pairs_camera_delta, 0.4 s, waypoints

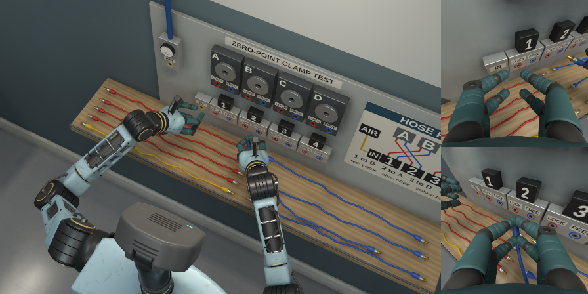R 84 -7 1658, -10 -50 86, 99 -7 8, 0, tips 19 -2 131, 19 7 133, -19 10 130, -19 0 130. L -78 -93 1699, 65 -16 74, 62 67 -41, 16, tips 19 16 131, 19 -16 131, -19 -16 131, -19 17 131. Base. Camera 1559, 2 -53 -85

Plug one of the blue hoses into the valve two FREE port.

R: position x=-1 y=-1 z=+10 rotation rx=-0.7 ry=+11.5 rz=+17.8 thumb thumb_x=+0 thumb_y=+21 thumb_z=-13 index index_x=+0 index_y=-33 index_z=-23 middle middle_x=+0 middle_y=-29 middle_z=-18 ring ring_x=+0 ring_y=+26 ring_z=-20 | L: position x=+0 y=+0 z=+0 grip=+1 thumb thumb_x=+0 thumb_y=+0 thumb_z=+1 index index_x=+0 index_y=-1 index_z=+1 middle middle_x=+0 middle_y=-1 middle_z=+1 ring ring_x=+0 ring_y=+0 ring_z=+0 | base forward=+0 left=+0 turn_left=+0.0
